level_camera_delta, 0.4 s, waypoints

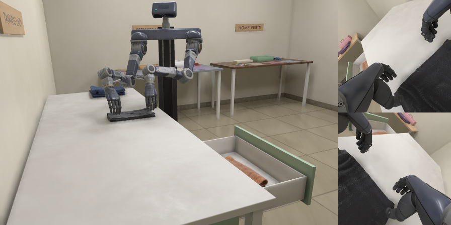R -331 433 1523, -5 100 7, 54 8 -84, 52, tips 15 13 124, 21 81 125, 4 80 125, -13 81 122, -27 83 109. L -139 432 1584, -1 100 9, -12 -9 99, 53, tips 15 -13 124, 21 -81 125, 4 -81 125, -12 -81 121, -27 -83 109. Base. Camera 1301, -1 28 96, 100 3 0

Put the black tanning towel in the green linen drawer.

R500544501501502500499t500500500i500500499m500501499r500500500l499499500 L500545500499501499501t500500500i500500500m500500500l500500500 B500500500
